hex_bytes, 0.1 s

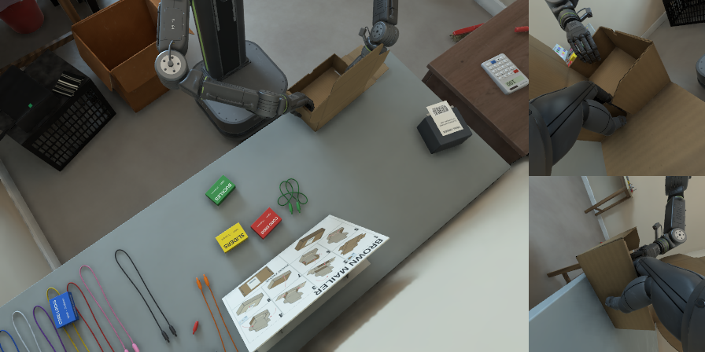R 142 1128 634, 41 90 -16, 61 -14 78, 19, tips 13 27 105, 18 64 105, 4 54 104, -10 56 102, -23 58 92. L 322 1145 771, 3 100 -4, 76 0 64, 0, tips 14 -35 103, 17 -45 104, 3 -46 103, -11 -48 101, -23 -45 92. Base. Camera 1939, 1 94 33, 100 -1 0

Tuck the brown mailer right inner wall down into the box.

7E28197C9800800800B977F97BC7FD8018408008008447FD80083D801800846800800800800800800800FFF800800800800800800800800800800800800800800800800800800
